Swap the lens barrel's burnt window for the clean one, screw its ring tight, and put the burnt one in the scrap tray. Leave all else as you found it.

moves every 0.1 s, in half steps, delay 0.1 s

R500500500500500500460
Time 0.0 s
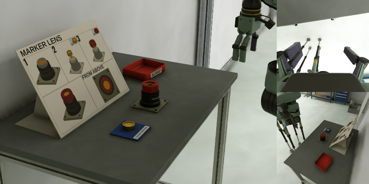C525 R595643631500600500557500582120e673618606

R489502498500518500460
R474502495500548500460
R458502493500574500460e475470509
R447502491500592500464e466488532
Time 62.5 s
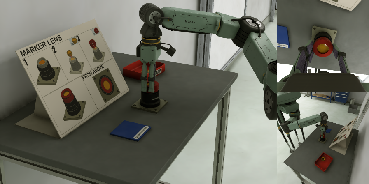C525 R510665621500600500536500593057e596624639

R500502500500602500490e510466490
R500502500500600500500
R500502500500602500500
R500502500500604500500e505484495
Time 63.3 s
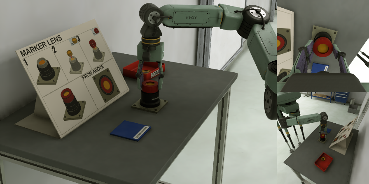C525 R510665621500600500594500467056e599614636

R500502500500602500500e500504502
R500502500500602500500e501508504
R500502500500602500500e502500500
R500502500500602500500e500504502
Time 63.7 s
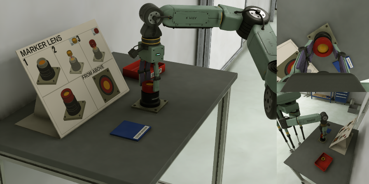C525 R510665621500600500546500411056e598615636

R500502500500604500500
R500502500500602500500e500504502
R500502500500604500500e500504502
R500502500500600500500e500506502
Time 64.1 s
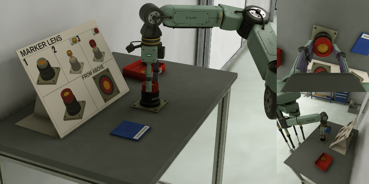C525 R510665621500600500471500404056e599615636

R500502500500604500500e500504502
R500502500500602500500e502498500
R500502500500600500500e500504502
R500502500500596500500
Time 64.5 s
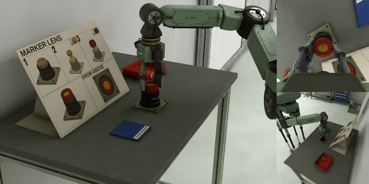C525 R510665621500600500412500452056e599615636

R500502500500588500500e500500500
R500502500500578500500e499512504
R500502502500570500500
R500502502500560500500
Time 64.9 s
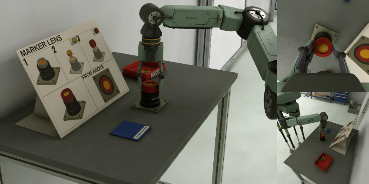C525 R510665621500600500401500512057e599615636

R501502504500552500500e500500500
R500502502500532500500
hold
hold
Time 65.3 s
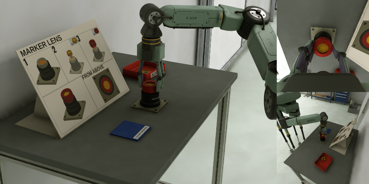C525 R510665621500600500408500539056e599615636

R500502500500504500514
R500502500500504500510
hold
hold
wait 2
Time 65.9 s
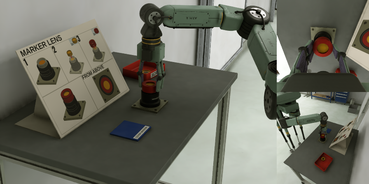C525 R510665621500600500408500540057e599615636

hold
R500498500
R500496500500500500540
R500484500500500500540
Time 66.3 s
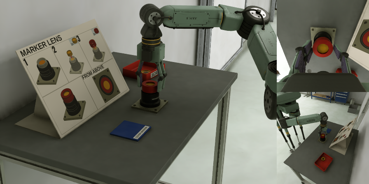C525 R510665621500600500409500541066e599615636

R502470498500500500540
R505454495500500500540
R512440491
R527434484e516474488
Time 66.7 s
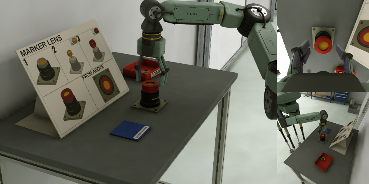C525 R511659620500600500409500541085e599612635

R538432475e524474489
R536440476
R526448480
R516462488
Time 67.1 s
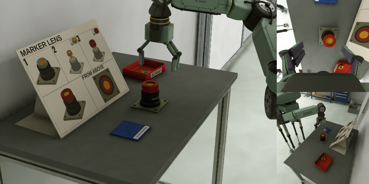C525 R517645616499600500409499541110e604606632

R507476496
R502490500
R500496500
hold
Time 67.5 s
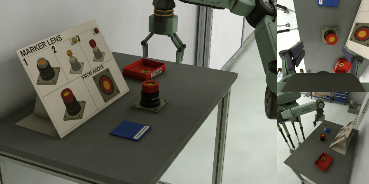C525 R520639614499600500409500541110e605603631

hold
hold
hold
hold
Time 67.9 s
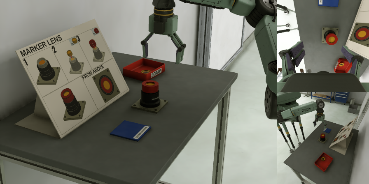C525 R519639614500600500409500541110e605603631

hold
hold
hold
hold
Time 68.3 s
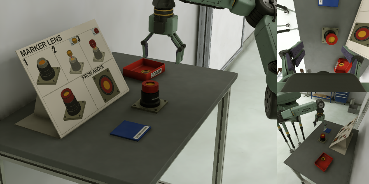C525 R519639614500600500409500541110e605603630

done
